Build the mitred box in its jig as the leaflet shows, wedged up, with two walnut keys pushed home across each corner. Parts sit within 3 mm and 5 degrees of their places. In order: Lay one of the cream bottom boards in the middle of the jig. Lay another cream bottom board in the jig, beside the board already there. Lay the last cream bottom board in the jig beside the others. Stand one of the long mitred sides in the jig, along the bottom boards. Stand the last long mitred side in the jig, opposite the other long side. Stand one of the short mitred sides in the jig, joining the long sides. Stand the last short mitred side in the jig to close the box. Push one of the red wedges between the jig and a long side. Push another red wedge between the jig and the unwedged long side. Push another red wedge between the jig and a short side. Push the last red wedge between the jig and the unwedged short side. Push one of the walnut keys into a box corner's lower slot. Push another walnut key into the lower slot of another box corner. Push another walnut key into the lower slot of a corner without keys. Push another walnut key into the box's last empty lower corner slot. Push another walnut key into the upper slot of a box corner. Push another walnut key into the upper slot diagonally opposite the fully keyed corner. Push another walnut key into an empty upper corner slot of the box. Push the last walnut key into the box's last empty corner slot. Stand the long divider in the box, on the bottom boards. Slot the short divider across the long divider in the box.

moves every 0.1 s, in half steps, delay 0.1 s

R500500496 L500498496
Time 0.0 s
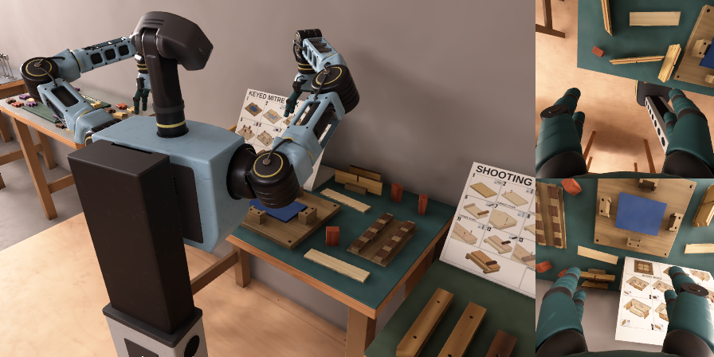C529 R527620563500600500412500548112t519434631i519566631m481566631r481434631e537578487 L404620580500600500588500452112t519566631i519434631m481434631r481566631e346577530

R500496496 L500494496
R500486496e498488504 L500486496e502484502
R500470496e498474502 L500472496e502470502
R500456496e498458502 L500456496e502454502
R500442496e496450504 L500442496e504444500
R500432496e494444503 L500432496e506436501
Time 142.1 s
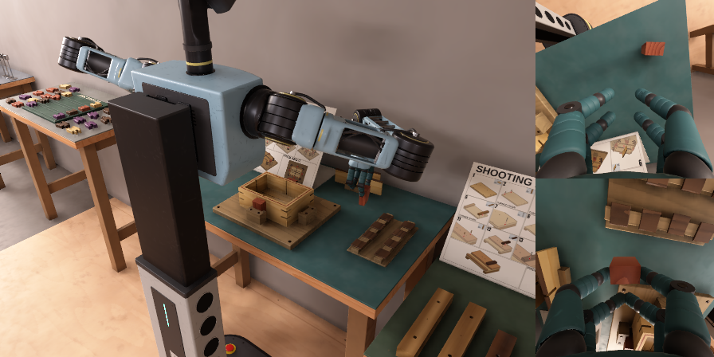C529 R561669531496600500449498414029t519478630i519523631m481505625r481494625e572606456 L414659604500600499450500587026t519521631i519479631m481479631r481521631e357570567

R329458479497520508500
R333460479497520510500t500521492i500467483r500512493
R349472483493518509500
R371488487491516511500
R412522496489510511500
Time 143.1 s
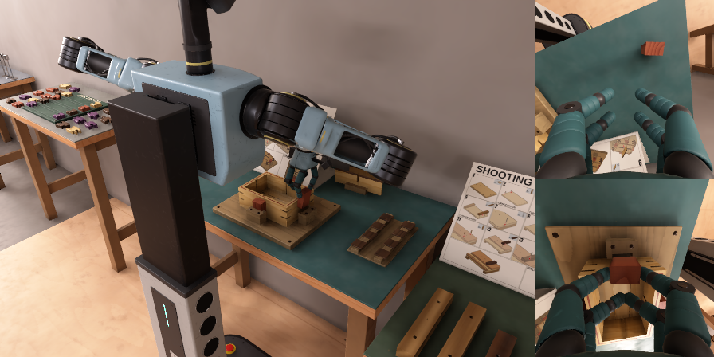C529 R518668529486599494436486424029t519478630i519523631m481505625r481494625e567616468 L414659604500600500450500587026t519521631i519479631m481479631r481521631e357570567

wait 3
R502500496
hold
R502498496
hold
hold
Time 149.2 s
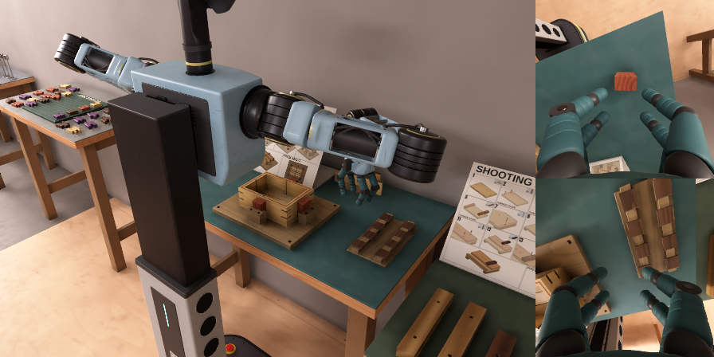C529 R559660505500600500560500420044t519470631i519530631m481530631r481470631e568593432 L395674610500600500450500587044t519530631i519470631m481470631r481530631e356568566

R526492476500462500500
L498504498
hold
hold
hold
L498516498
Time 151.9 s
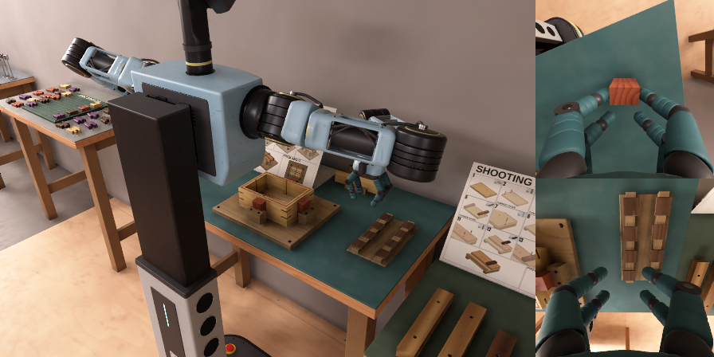C529 R564659502500600500577501436044t519470631i519530631m481530631r481470631e566590426 L394684610500600500450500587031t519523631i519476631m481481630r481519630e358573572

L498490498t500477490m500525486r500475486
L506482495500504498500t500476490i500538481m500517491r500484491
L543474472500518498500t500477491i500537482m500516492r500485492e495500490
L587468447500536496500m500515492
L621464430500548496500
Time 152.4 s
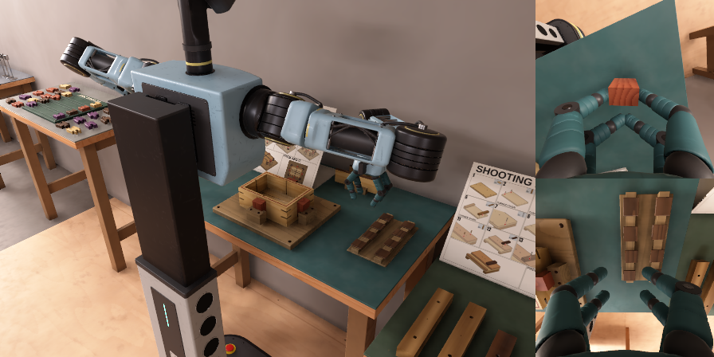C529 R564659502500600500577500436044t519470631i519530631m481530631r481470631e566590426 L398681608501600500455500589029t519521630i519476631m481495625r481506625e358572571

L635462425502554496500t500478492i500536483m500514492r500485492
L641462426502556496500i500535484r500486493
L643464430503556494500t500479493m500513493
L642464432501556494500i500534484r500487493
L642464432501556494500t500480493i500534485m500512493
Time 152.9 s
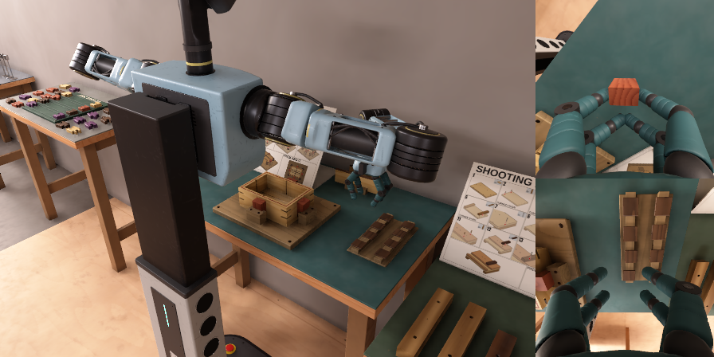C529 R564659502500600500577500436044t519470631i519530631m481530631r481470631e566590426 L426673593503600501492499600030t519522630i519476631m481495626r481506626e360577576

L641462428503556494500i500533486m500512494r500488494
L639464422503556494500t500481493i500532486m500511494r500489494
L636464416503554494500m500510494e614588578
L634464411505554494500t500481494i500531487m500510495r500490495
L630462409505556494500
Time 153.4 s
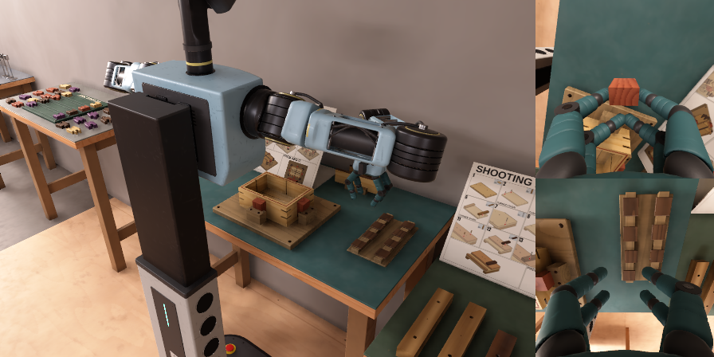C529 R564659502500600500577500436044t519470631i519530631m481530631r481470631e566590426 L458665576507600500535497594030t519522630i519476631m481495626r481506626e382598595

L625464406505554494500
L610476413507548493500
L589494423511540491500t500482494i500530488m500509496r500491496
L557526443511526491500t500483494i500529488m500508496r500492496
L531548463509514491500
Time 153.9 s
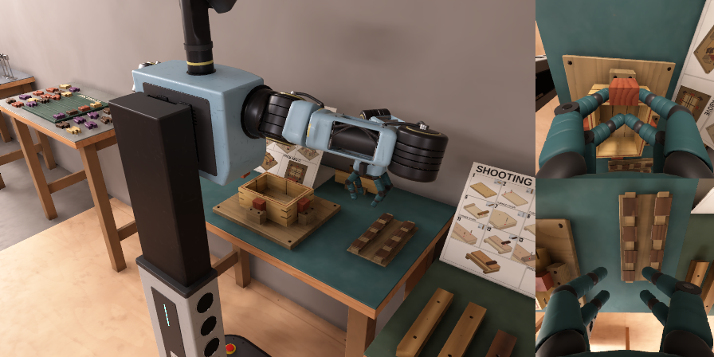C529 R564659502500600500577501436044t519470631i519530631m481530631r481470631e566590426 L479662561510599503562491578030t519522631i519476631m481494626r481506626e407608601

L510546481507504493500i500528489m500507496r500493496
hold
hold
hold
hold
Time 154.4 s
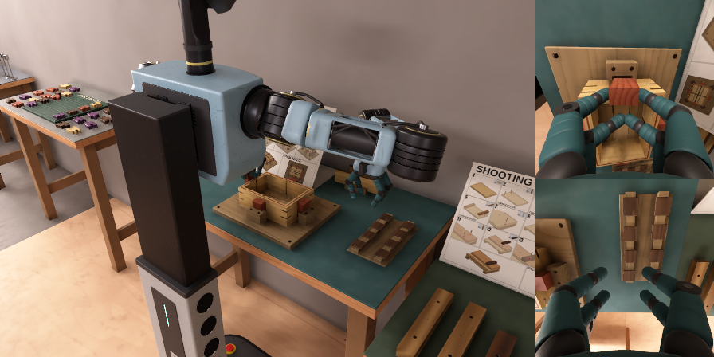C529 R564659502499600500577501436044t519470631i519530631m481530631r481470631e566590426 L482668558514599506564486576030t519522631i519476631m481494626r481506626e413613600

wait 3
L496500500
hold
hold
L498508502
L498514500498500502500
L494514497
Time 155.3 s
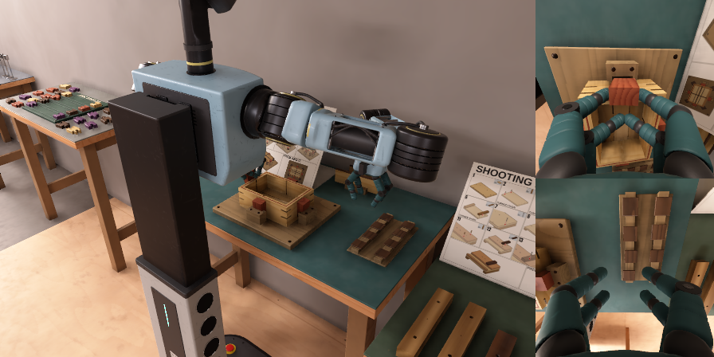C529 R564659502499600500577501436044t519470631i519530631m481530631r481470631e566590426 L482669558514599506564486576030t519522631i519476631m481494626r481506626e412614600

L493508493498500502500
L496506496495500506500
L500508500491502511500
L506514505487502515500
L505518506485502513500
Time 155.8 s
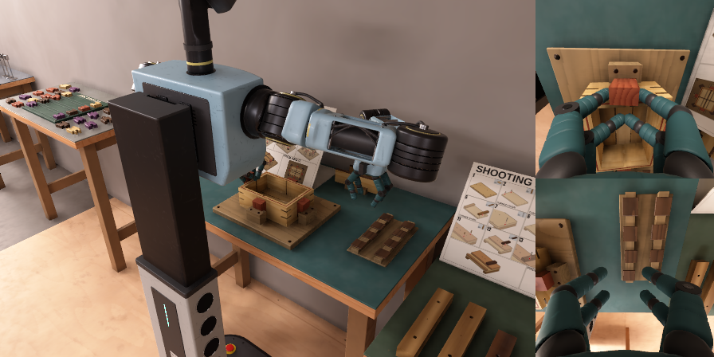C529 R564659502499600500577501436044t519470631i519530631m481530631r481470631e566590426 L481671558510599503565492576030t519522631i519476631m481494626r481506626e413614600

L505520506487500509500
L502520504491500507500
L500514502
hold
hold
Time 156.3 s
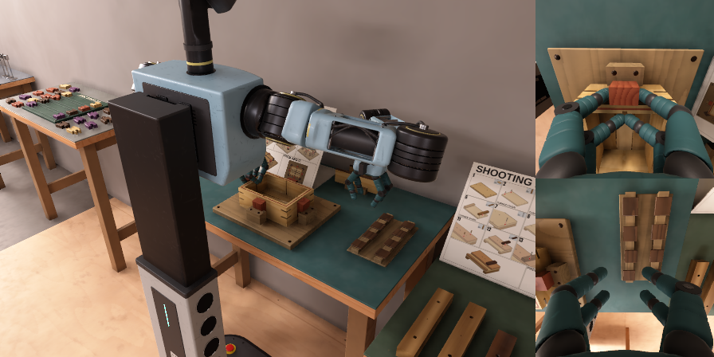C529 R564659502500600500577501436044t519470631i519530631m481530631r481470631e566590426 L482675558503600495565501576030t519522631i519476631m481494626r481506626e414615599

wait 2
Lt500492498i500515496m500504498r500496498
L498500500t500499500i500499500m500501500r500501500
Lt500502500i500498500m500498500r500502500
Lt500504500i500496500m500496501r500504501
Lt500509499i500493499m500484502r500514502
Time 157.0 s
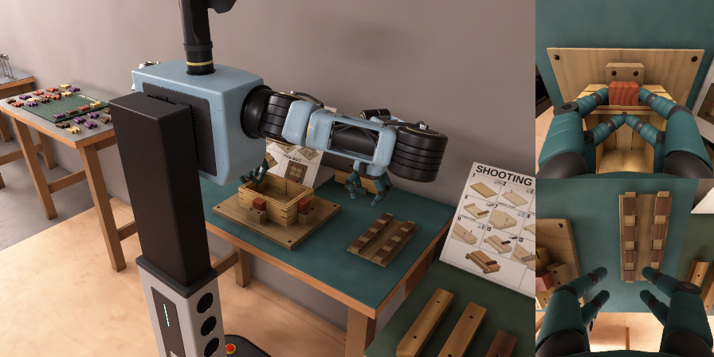C529 R564659502499600500577501436044t519470631i519530631m481530631r481470631e566590426 L482675558503600495565501576034t519523631i519473632m481494626r481508626e415615599

Lt500509500i500493499m500482503r500517503
Lt500503500i500498499m500483503r500516503
Li500501500m500489502r500511502
L498490500m500493502r500507502
L498472500
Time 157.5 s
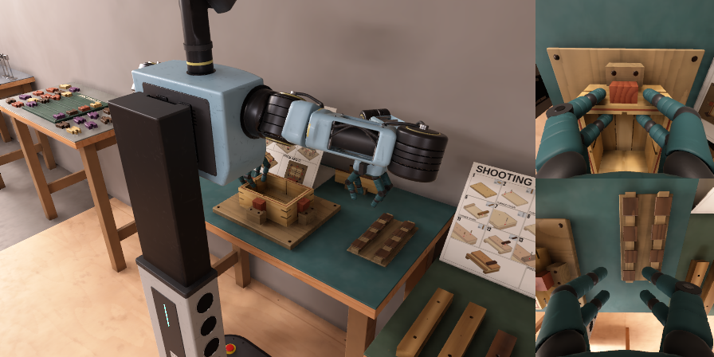C529 R564659502499600500577501436044t519470631i519530631m481530631r481470631e566590426 L482675558503600495565501576047t519531631i519468631m481474630r481526630e415615599

L495464506502500502500i500501500
L495466516508500505500
L489478539509500507500r500501500
L484490567
L482502571
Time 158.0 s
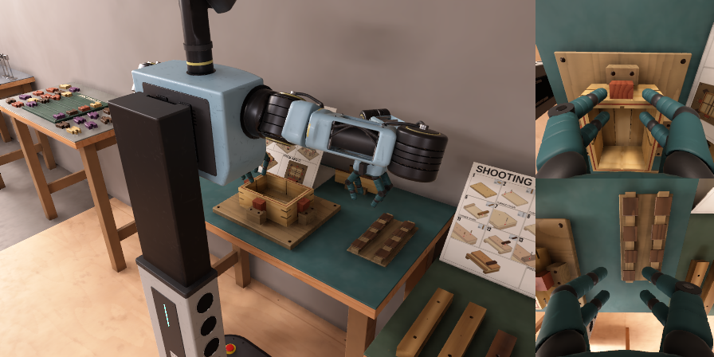C529 R564659502499600500577501436044t519470631i519530631m481530631r481470631e566590426 L482670561501600498565500576045t519530631i519469631m481471631r481529631e415613600

L486514551
L492518523
L495516506
L498512500
hold
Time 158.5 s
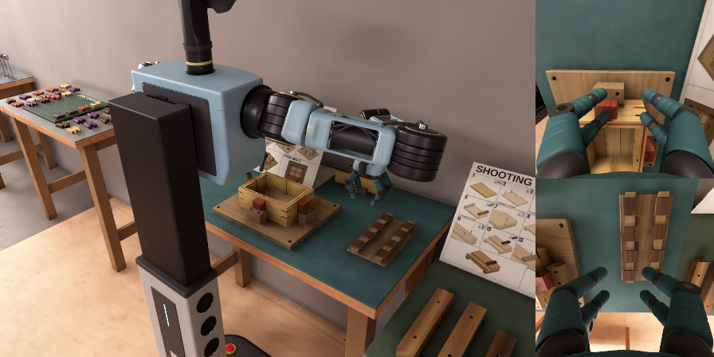C529 R564659502500600500577501436044t519470631i519530631m481530631r481470631e566590426 L480672570500600499565500576045t519530631i519470631m481471631r481530631e410610601

hold
hold
L498496500m500499500
L498474500
L498452500
L498454500
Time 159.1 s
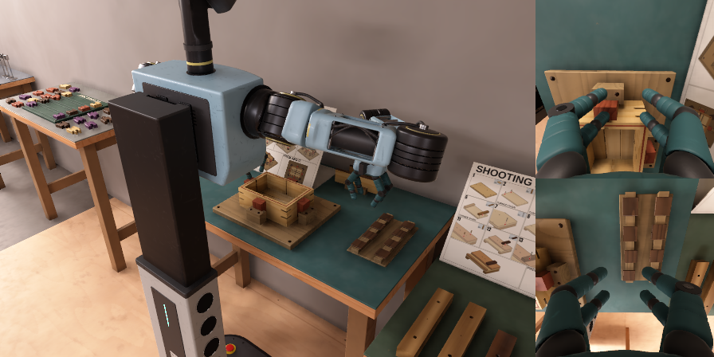C529 R564659502499600500577501436044t519470631i519530631m481530631r481470631e566590426 L480671570500600500565500576045t519530631i519470631m481470631r481530631e410610601

L498470498
hold
hold
hold
hold
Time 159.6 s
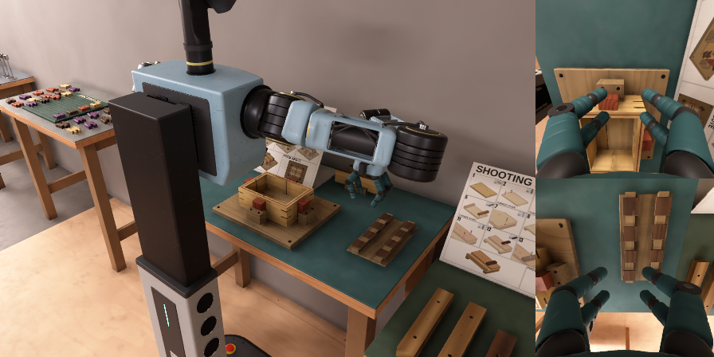C529 R564659502499600500577501436044t519470631i519530631m481530631r481470631e566590426 L480666570500600500565500576045t519530631i519470631m481470631r481530631e410608602

R496494500 L498496500e502490502
R496484500e502484504 L498484500e502478502
R498466500e502466504 L498466500e502462502
R498448498e502452502 L498448500e502452502
R498440498e500448500 L498440498e502448502
R498438498e500450500 L496440498e502448500
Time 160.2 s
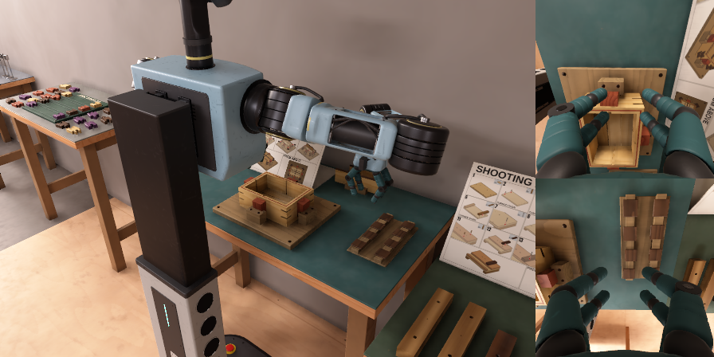C529 R564655502499600500577501436044t519470631i519530631m481530631r481470631e566585426 L480661570500600500565500576045t519530631i519470631m481470631r481530631e410603602

R498444500e502450502 L496444498e502448500
R498446500e502450502 L498448500e500448500
R498446500e502448504 L498448500e502448500
R498450498e502450502 L498450500e500450500
R496454498e502452502 L498454500e500452498
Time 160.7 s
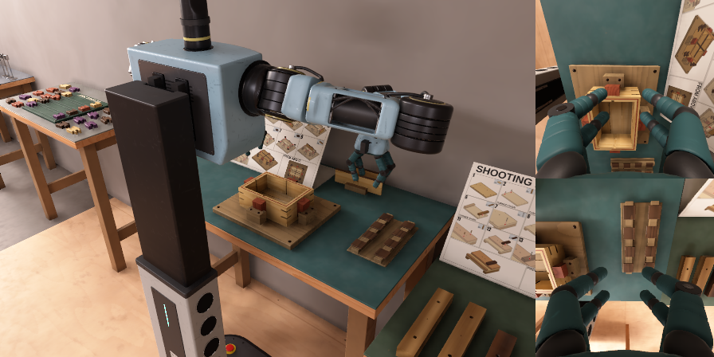C529 R564643502500600500577501436044t519470631i519530631m481530631r481470631e566574426 L480649570500600500565500576045t519530631i519470631m481470631r481530631e410593602

R496466498e502458504 L498466500e500458498
hold
hold
hold
hold
